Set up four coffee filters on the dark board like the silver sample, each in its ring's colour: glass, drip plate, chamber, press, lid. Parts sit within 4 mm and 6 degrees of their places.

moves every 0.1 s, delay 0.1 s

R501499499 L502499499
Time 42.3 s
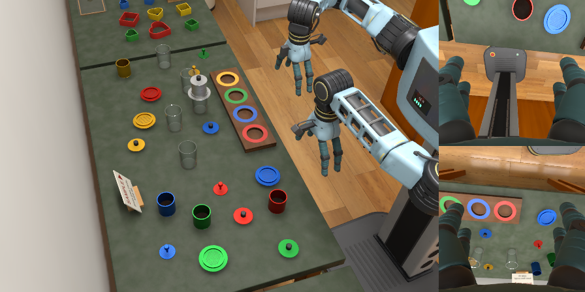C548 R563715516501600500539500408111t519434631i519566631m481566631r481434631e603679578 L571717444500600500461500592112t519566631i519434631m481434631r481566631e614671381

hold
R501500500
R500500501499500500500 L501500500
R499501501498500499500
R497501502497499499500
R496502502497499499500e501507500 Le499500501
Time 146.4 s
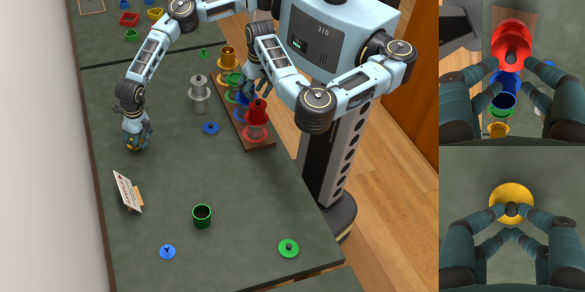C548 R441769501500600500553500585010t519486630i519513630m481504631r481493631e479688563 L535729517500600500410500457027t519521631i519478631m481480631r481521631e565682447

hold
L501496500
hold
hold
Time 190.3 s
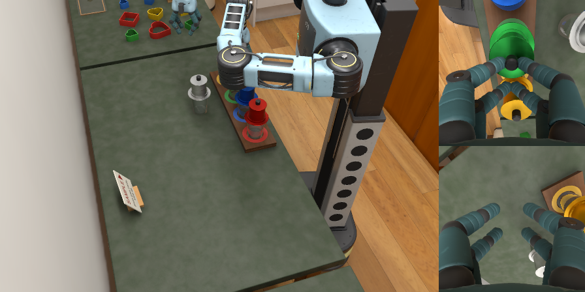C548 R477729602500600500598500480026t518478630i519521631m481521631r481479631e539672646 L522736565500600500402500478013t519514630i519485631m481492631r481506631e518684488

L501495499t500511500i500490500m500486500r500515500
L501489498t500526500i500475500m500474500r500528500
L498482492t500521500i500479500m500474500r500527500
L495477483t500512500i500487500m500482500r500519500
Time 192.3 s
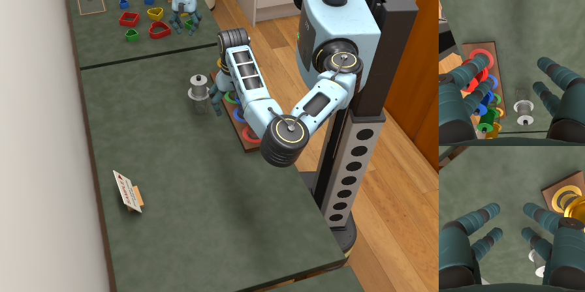C548 R477729602500600500598500480026t518478630i519521631m481521631r481479631e540672646 L516718483500600501402500478060t519538631i519462631m481462631r481538631e549680414

L521497432
L524498433
L527498434
L529498435
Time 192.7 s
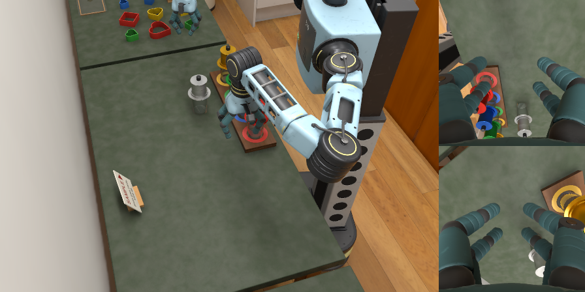C548 R477729601500600500598500480026t518478630i519521631m481521631r481479631e540672646 L523717460500600501402500478060t519538631i519462631m481462631r481538631e575677405

L531499436
L534500437e578491509
L536501439
L539502442
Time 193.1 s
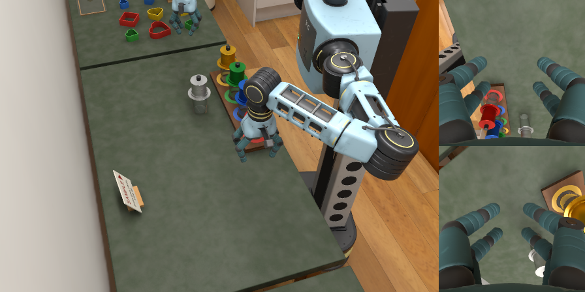C548 R477728601500600500598500480026t518478630i519521631m481521631r481479631e539672646 L534717439500600501402500478060t519538631i519462631m481462631r481538631e603674407

L539504446
L538506452
L530508464e538501521
L522509477
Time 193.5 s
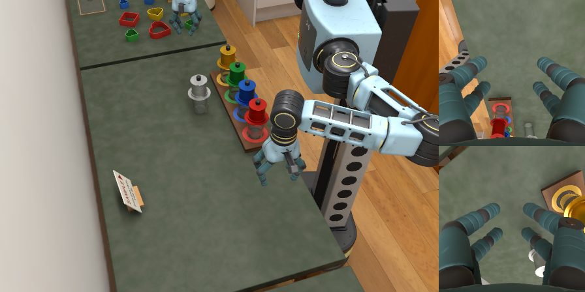C548 R477728601500600500598500480026t518478630i519521631m481521631r481479631e539672646 L546719423500600501402500478060t519538631i519462631m481462631r481538631e622673415

L512507488
hold
hold
hold
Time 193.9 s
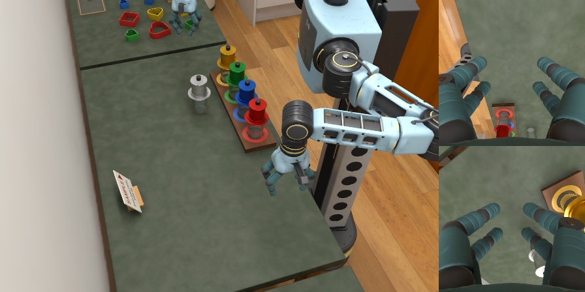C548 R477729601500600500598500480026t518478630i519521631m481521631r481479631e539672646 L548721420500600501402500478060t519538631i519462631m481462631r481538631e625673417

hold
hold
L501500500
L501500501
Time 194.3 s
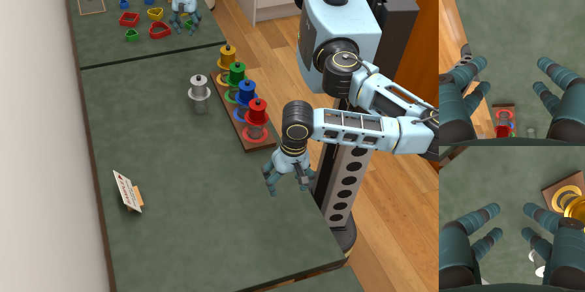C548 R477729601500600500598500480026t518478630i519521631m481521631r481479631e539672646 L549721420500600500402500478060t519538631i519462631m481462631r481538631e625673417

hold
hold
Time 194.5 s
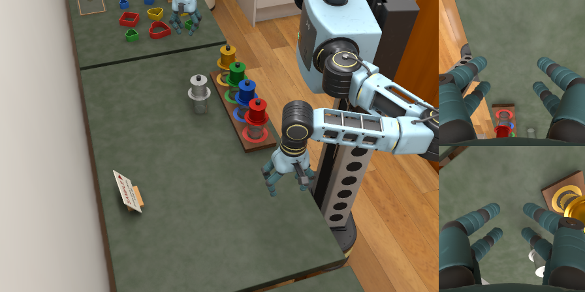C548 R477729601500600500598500480026t518478630i519521631m481521631r481479631e539672646 L548721420500600500402500478060t519538631i519462631m481462631r481538631e625673417

hold
hold
hold
hold
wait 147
done
